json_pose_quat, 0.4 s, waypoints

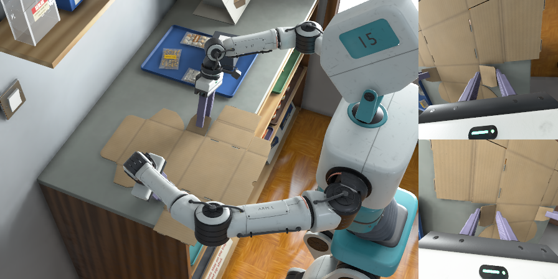R 591 -77 885, -2 38 -93, -5 93 38, 47. L 576 234 882, 2 -37 -93, -5 93 -37, 46. Base. Camera -15 1031 2309, 30 -56 -77, -89 -46 -1
{"right": {"position": [0.591, -0.077, 0.885], "rotation": [0.003, 0.025, -0.981, -0.191], "gripper": 0.047}, "left": {"position": [0.576, 0.234, 0.882], "rotation": [0.003, -0.026, 0.981, -0.190], "gripper": 0.046}, "base": [0.000, 0.000, 0.000]}

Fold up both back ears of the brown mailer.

{"right": {"position": [0.589, -0.028, 0.923], "rotation": [0.002, 0.025, -0.980, -0.196], "gripper": 0.046}, "left": {"position": [0.578, 0.186, 0.921], "rotation": [0.005, -0.025, 0.980, -0.195]}}
